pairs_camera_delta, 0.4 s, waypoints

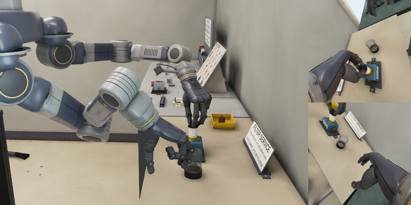R 31 151 783, 1 96 29, 92 -12 37, 66, tips 15 6 124, 24 87 125, 6 88 125, -10 40 66, -22 39 60. L 131 63 1085, 1 96 28, -46 -24 85, 13, tips 20 -33 123, 25 -62 125, 5 -60 124, -10 -43 56, -22 -42 51. Base. Camera 491, -1 -96 -28

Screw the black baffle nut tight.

R: position x=+0 y=+0 z=-1 grip=+1 thumb thumb_x=+0 thumb_y=+0 thumb_z=+0 index index_x=+0 index_y=+0 index_z=+0 middle middle_x=+0 middle_y=+0 middle_z=+0 ring ring_x=+0 ring_y=+0 ring_z=+0 little little_x=+0 little_y=-1 little_z=-1 | L: position x=-1 y=+0 z=+0 rotation rx=+0.2 ry=+0.3 rz=+0.5 grip=-13 thumb thumb_x=-3 thumb_y=-34 thumb_z=-17 index index_x=-5 index_y=+21 index_z=-9 middle middle_x=+1 middle_y=+13 middle_z=-6 ring ring_x=+0 ring_y=+1 ring_z=+1 little little_x=+0 little_y=+0 little_z=+0 | base forward=-1 left=+0 turn_left=+0.0
